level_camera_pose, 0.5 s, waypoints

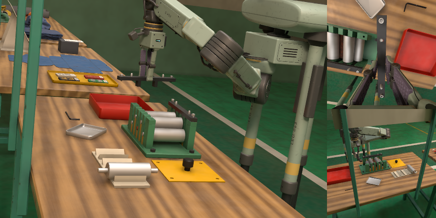R -16 290 1798, 0 100 0, -50 1 87, 20. Base. Camera 474, 3 22 98, 99 -13 0
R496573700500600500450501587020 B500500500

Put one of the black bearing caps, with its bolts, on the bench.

R496586707500600500468500595000
